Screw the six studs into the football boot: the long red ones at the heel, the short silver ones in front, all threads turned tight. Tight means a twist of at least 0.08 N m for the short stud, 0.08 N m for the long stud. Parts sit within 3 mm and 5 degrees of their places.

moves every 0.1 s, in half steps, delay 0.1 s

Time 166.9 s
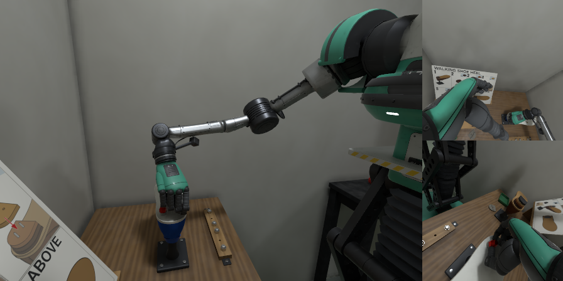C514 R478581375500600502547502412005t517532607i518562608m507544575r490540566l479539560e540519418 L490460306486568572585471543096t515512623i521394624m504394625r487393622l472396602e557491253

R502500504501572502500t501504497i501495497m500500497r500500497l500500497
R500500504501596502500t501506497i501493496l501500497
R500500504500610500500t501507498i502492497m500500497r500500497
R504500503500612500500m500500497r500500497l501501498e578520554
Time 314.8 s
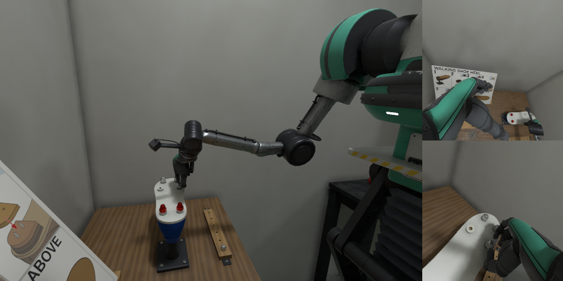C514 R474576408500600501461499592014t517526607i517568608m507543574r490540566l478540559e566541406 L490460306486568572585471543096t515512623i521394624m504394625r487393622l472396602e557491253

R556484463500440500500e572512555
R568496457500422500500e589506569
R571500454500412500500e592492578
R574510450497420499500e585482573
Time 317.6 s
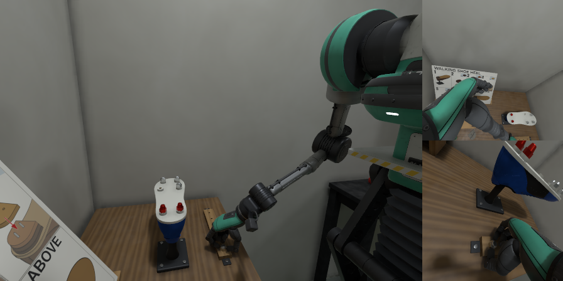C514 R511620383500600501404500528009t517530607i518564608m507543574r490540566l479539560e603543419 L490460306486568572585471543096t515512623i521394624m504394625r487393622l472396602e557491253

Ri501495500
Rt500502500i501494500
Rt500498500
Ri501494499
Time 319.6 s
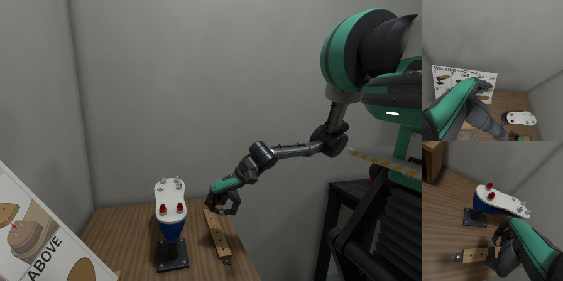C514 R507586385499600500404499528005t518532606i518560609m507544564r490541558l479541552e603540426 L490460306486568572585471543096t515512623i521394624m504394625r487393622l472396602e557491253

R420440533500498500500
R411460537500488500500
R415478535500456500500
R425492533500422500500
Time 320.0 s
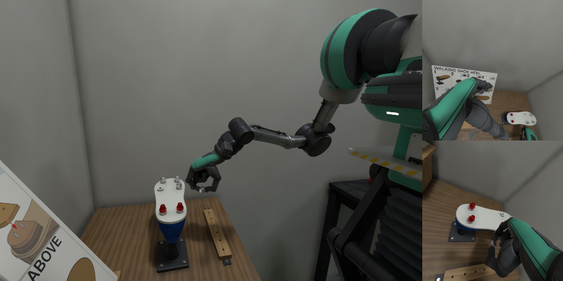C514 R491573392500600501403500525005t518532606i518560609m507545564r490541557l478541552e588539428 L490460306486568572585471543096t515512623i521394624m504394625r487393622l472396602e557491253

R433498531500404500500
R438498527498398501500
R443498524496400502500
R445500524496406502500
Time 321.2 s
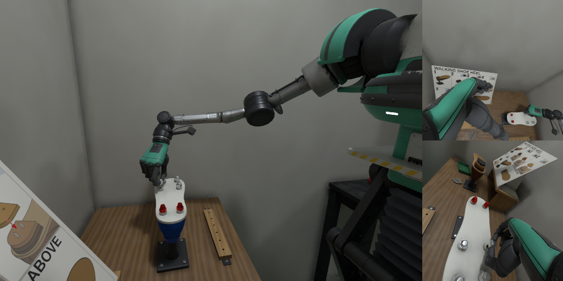C514 R457576406500600501481501402005t518532606i518560609m507545564r490541557l478541552e540513426 L490460306486568572585471543096t515512623i521394624m504394625r487393622l472396602e557491253

hold
hold
R498506501502500499500
R498510501
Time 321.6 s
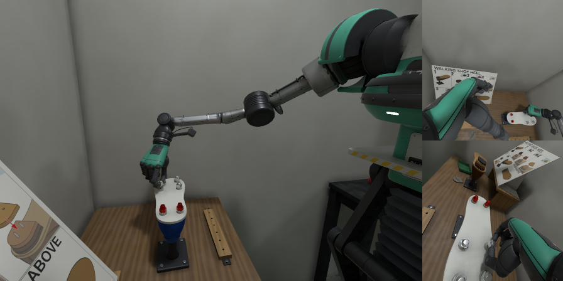C514 R457577406499600501480501402005t518532606i518560609m507545564r490541557l478541552e540513425 L490460306486568572585471543096t515512623i521394624m504394625r487393622l472396602e557491253

R500510500
R500508500
R500506500
R500508500500506500500
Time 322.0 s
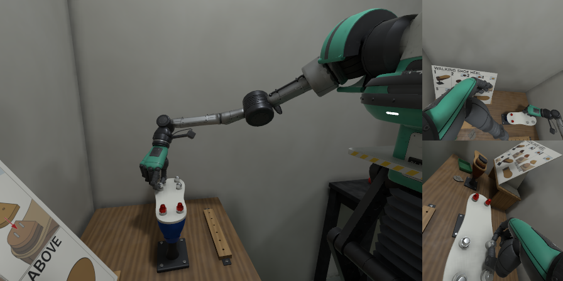C514 R457579406500600502481502402005t518532606i518560609m507545564r490541557l478541552e539513424 L490460306486568572585471543096t515512623i521394624m504394625r487393622l472396602e557491253

R501510502500534500500
R501508502502568499500
R502504504500592500500e589554553
R503502501499604503500e592568517
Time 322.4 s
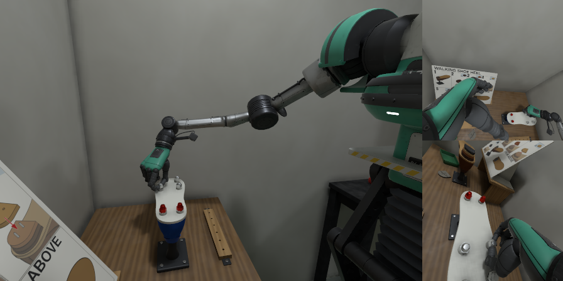C514 R457580406501600503457503410004t518532606i518560608m507545564r490541557l478541552e546518429 L490460305486568572585471543096t515512623i521394624m504394625r487393622l472396602e557491253

R504502503499610503500e581572484
R504500503501610502500
R504502503500612500500e541548456
R503502501500616500500
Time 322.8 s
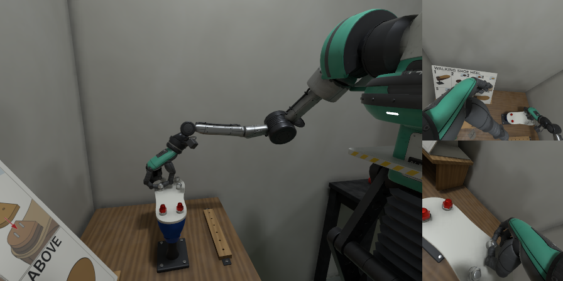C514 R457580406500600501406501466004t517533606i518560608m507545564r490541557l478541552e562531429 L490460306486568572585471543096t515512623i521394624m504394625r487393622l472396602e557491253

R503502501503618501500
R503502501503618501500
R503502501503618501500
R502502499504618498500e439482421
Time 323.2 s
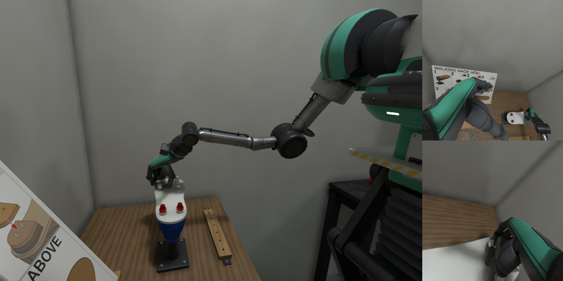C514 R458580406500600500413500549004t518532606i518560608m507545564r490541557l478541552e563538412 L490460306486568572585471543096t515512623i521394624m504394625r487393622l472396602e557491253

R501502497504618498500e417456446
R502500499502618499500e406438451
R500500500502610499500
R500500500502596499500
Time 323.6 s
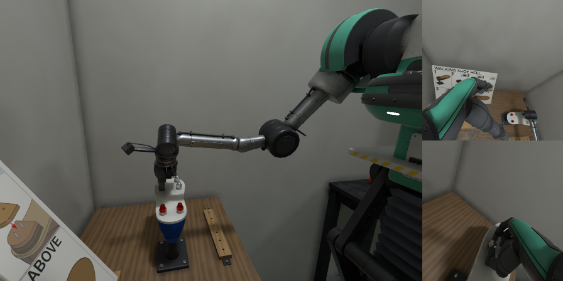C514 R458580406499600500481500598004t517532606i518559608m507545564r490541557l478541552e548531398 L490460306486568572585471543096t515512623i521394624m504394625r487393622l472396602e557491253

R502498499502562499500
R500500500501526497500
R501500502
hold
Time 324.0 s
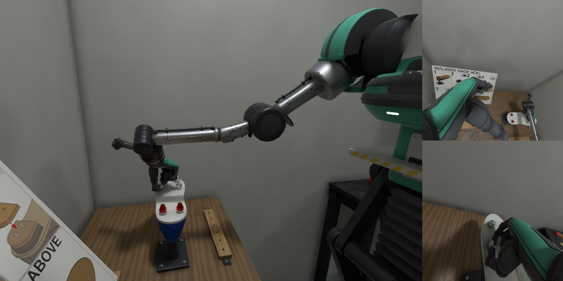C514 R458580406499600501528499596005t517532606i518559608m507545564r490541557l478541552e536518391 L490460305486568572585471543096t515512623i521394624m504394625r487393622l472396602e557491253

Ri501496498r500501500
Rt500501499i500498499
R498500501500498500500t499500500i500501500r500499500
R499500503500478500500t500499500r500499500
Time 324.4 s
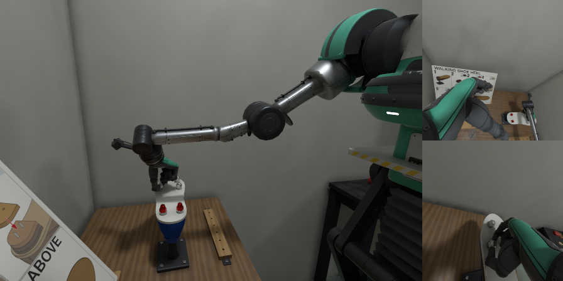C514 R458579406500600501528499596005t517532606i518560608m507545564r490542557l478541552e535518390 L490460306486568572585471543096t515512623i521394624m504394625r487393622l472396602e557491253

R500500504500448500500t500498500i500502500
R500500504498418501500t501497501i500502500
R502500504498396501500t500496500i500504500e584572576
R501500502500386500500t499495500i499505499m500499504r500500502l500499503
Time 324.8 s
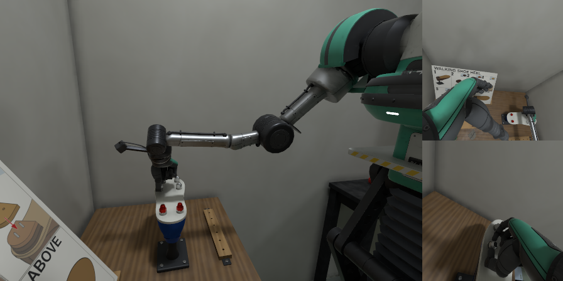C514 R458579406500600501483499599009t517529607i518562608m507545564r490541558l478541552e545528396 L490460305486568572585471543096t515512623i521394624m504394625r487393622l472396602e557491253

R501500502500382500500t499495499m500499507r500499506
R500498500498380501500t500498499m500499507e564512603
R499498498498382501500t501502500m500500506l501498503
R497498499498382501500r500500502l501498503
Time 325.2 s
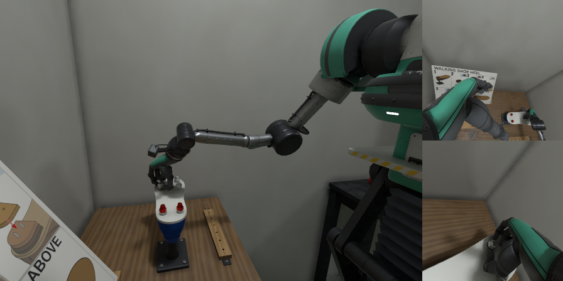C514 R458580406501600502414500551015t517524606i517567607m507543571r490540563l478540555e560536416 L490460306486568572585471543096t515512623i521394624m504394625r487393622l472396602e557491253

R497498499496382502500r500500502
R498498501496388502500r500500502l500500502
R498498501496396502500
R496496502496402500500
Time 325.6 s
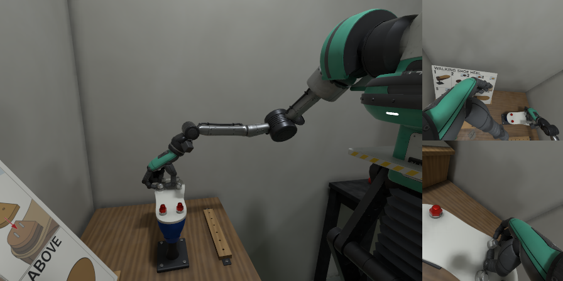C514 R458580406501600503405501470013t518527607i517567607m507543574r490540565l479538558e562528433 L490460306486568572585471543096t515512623i521394624m504394625r487393622l472396602e557491253

R496496500497402499500l500501501
R497496499498404501500t500502499i500498500
R496496497496410502500
R498496496497422499500t500501500i500499500
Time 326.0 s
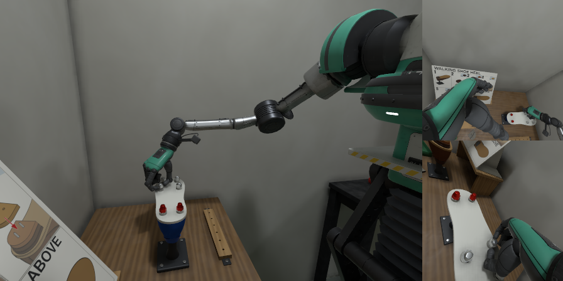C514 R457580407500600503448503415011t518528606i517566607m507543574r490540566l478539559e551521433 L490460306486568572585471543096t515512623i521394624m504394625r487393622l472396602e557491253

R499496498497452499500t500504500i501495500
hold
hold
R501498502500504500500t500502500i500501500
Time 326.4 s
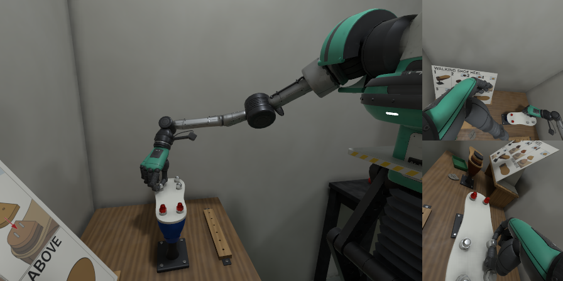C514 R457580407500600502474501403006t518532606i518562608m507543574r490540566l478539559e541515425 L490460306486568572585471543096t515512623i521394624m504394625r487393622l472396602e557491253

R501500502502528499500t500502500
R501500502503558501500t500502500
R504500500501584502500t500499499i500497499
R505498497498600501500t500501498i500494498m500500499r500501499l501500499e585560517
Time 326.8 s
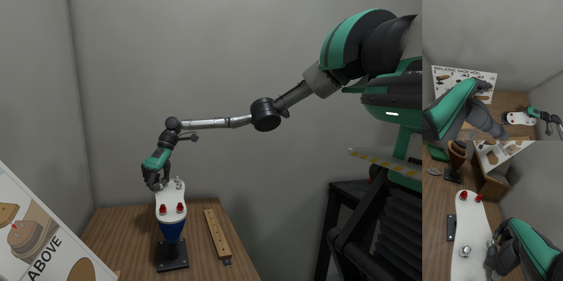C514 R457580407500600503447503415005t517533606i518564608m507543574r490540566l478539559e547519430 L490460306486568572585471543096t515512623i521394624m504394625r487393622l472396602e557491253

R504498498498608501500t501505497i501491496m500500497r500500497l501500497e577572480
R502500504501610502500t501507497
R501500502503610501500i501492497m500500497r500500497e541548450
R503498501503614501500m500500497r500500497l501500498
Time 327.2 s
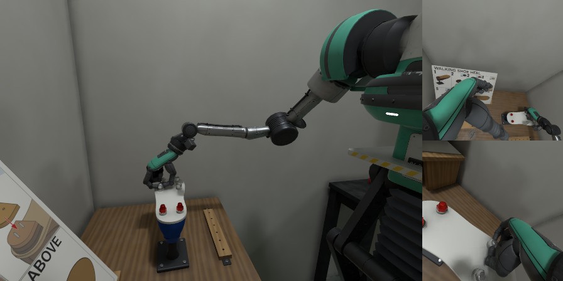C514 R458580406501600501403501477004t518533605i518561607m507544571r490540563l479539557e562531430 L490460306486568572585471543096t515512623i521394624m504394625r487393622l472396602e557491253

R503498501501618502500t501507497m500500497l501500498
R502500499503618501500m500500497r500500497l500500498
R502500499504618498500m500500497r500500497l500500498
R501500497504618498500e434480425
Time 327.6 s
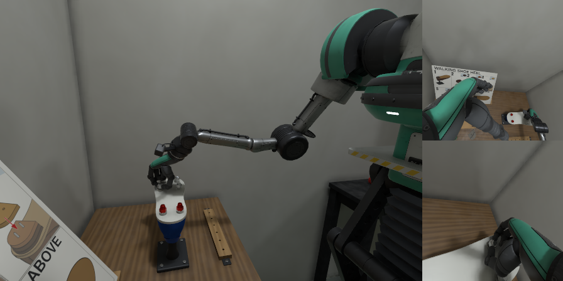C514 R458580406499600500419500559004t518533606i518561608m507544567r490540560l479539554e564538412 L490460306486568572585471543096t515512623i521394624m504394625r487393622l472396602e557491253

R500500496502616499500m500500497r500501498l500501498e415454451
R499498498502616499500e406436449
R500498500501608497500
R500498500503590496500t500506497i501494497m500501498r500501499l500501499
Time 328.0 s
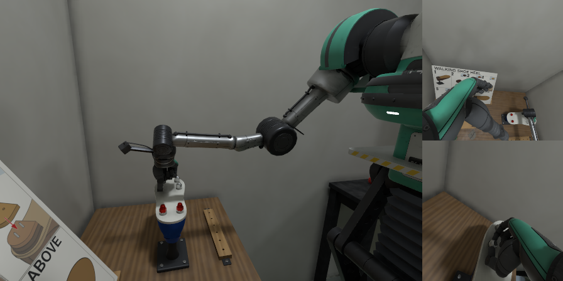C514 R458580406498600500492500600004t518533606i518560607m507544564r490540558l479540552e548531398 L490460306486568572585471543096t515512623i521394624m504394625r487393622l472396602e557491253

R500496500503560496500t500503499i500497499m500501500
Rt501500500i500501500m500500501r500499500l500500501
R501498502499490498500t501499500r500499501l500499501
R501498502499462498500t501498500i500501500
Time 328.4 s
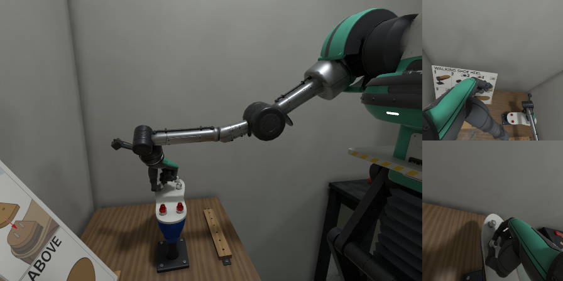C514 R458580406499600502527499596005t517532606i518562608m507544564r490540557l478541552e536518391 L490460305486568572585471543096t515512623i521394624m504394625r487393622l472396602e557491253

R501498502499434498500t500497500i500502500
R504500503499408498500t500496500i500504500
R503502501499394498500t499496501e579560580
R503500501499392498500t500497500
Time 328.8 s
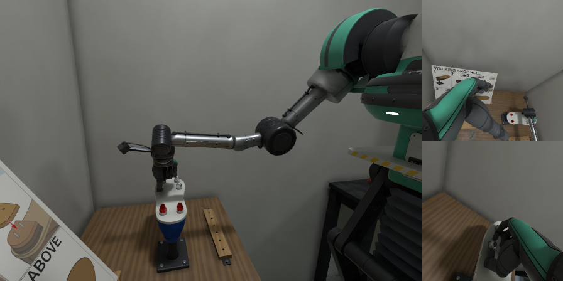C514 R458580406499600501473499596010t518528606i518564608m507544565r491540558l478540553e547530398 L490460306486568572585471543096t515512623i521394624m504394625r487393622l472396602e557491253

R500500500499392498500t500500499m500499502r500500502l501500501
R500500500500390500500t500501499i499501500m500499506r500500503l500500503
R500500500498390501500m500500506r500499504e540488596
R498500501497390499500m499500506r500500502
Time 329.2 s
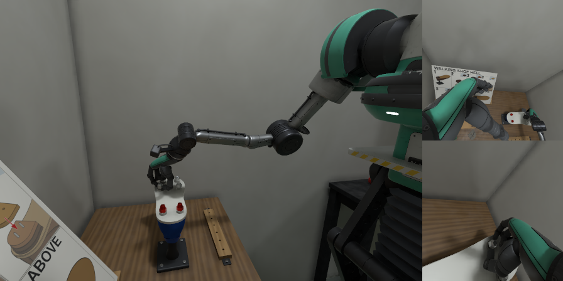C514 R458580406500600502412499547012t518527606i517566608m507543568r491540560l478540554e561536417 L490460306486568572585471543096t515512623i521394624m504394625r487393622l472396602e557491253

R498500501497392499500m499501504r500500502l500500502
R499500503498396501500r500500502
R497498504498398501500
R496498502497400499500m500500501r500500502l500500502
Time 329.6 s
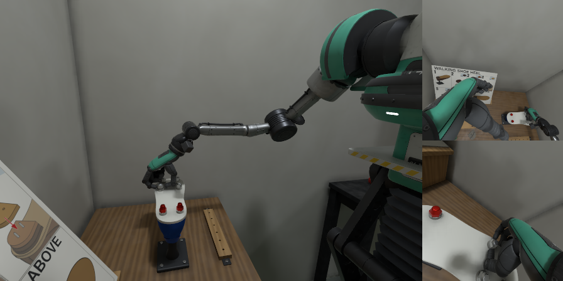C514 R458580406500600503404501471012t518528606i517567608m506544573r491539563l478540557e563528433 L490460306486568572585471543096t515512623i521394624m504394625r487393622l472396602e557491253

R495498503497402499500r499501503l501499503
R496498502497400499500
R497498499496402500500t500504500i501496500
R498496496496418500500t500505500i501495500
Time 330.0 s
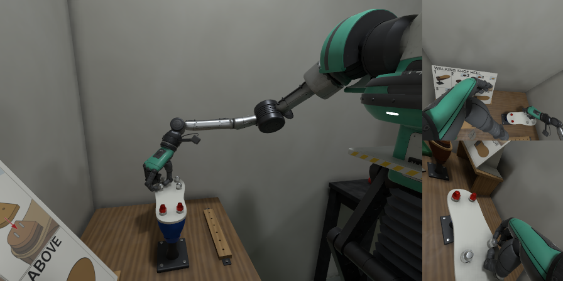C514 R457580407500600503448503414012t518528606i517567608m506543574r490540566l479539560e551520433 L490460306486568572585471543096t515512623i521394624m504394625r487393622l472396602e557491253

R498496496497440499500i501495500
R499496498500468500500i500500499
hold
Rt500497500i500498499
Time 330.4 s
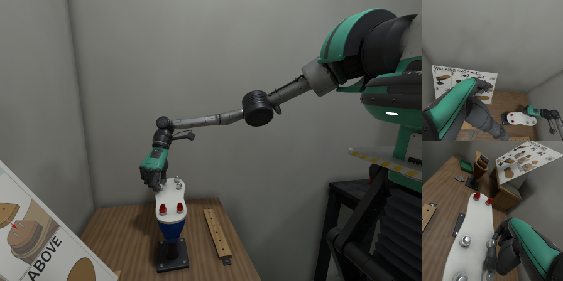C514 R457580406499600502483502402006t518532606i518563608m506543574r490540566l479539560e538513423 L490460305486568572585471543096t515512623i521394624m504394625r487393622l472396602e557491253

Rt500500499i500494499m500500499r500500498l500500498
Rt500504498i501492498m500500497r500500497
Rt500506497i501492496l501500497
Rt501506498i502491496m500500497r500500497l501501497
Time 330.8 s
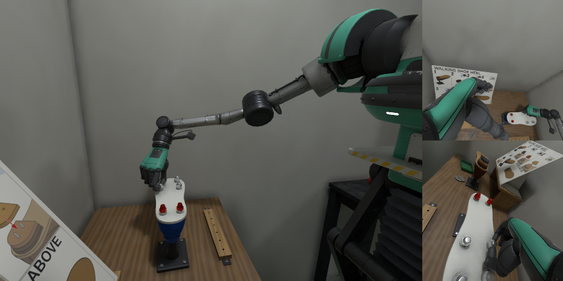C514 R457580406499600502483502402005t517532605i518561608m506543572r490540564l479539558e538513423 L490460306486568572585471543096t515512623i521394624m504394625r487393622l472396602e557491253

R502500504500508500500m500500497r500500497
R502500504500530500500m500500497l501500498
R503500505500556500500m500500497r500500497l500500498
R503502505502580499500m500500497l500500498
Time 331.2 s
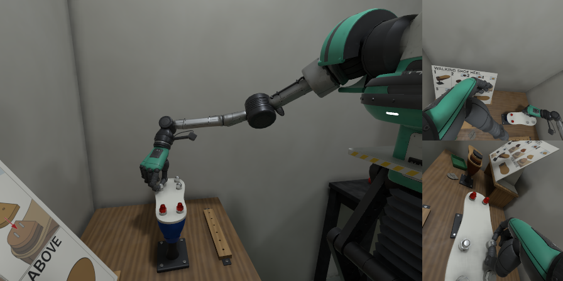C514 R457580406500600502468502405004t518533606i519561608m506543568r490540561l479540555e541515426 L490460305486568572585471543096t515512623i521394624m504394625r487393622l472396602e557491253

R504502505500594500500
R504500505498598501500m500500497r500501497l500501498
R505500502498596501500e557526522
R505502502501596502500
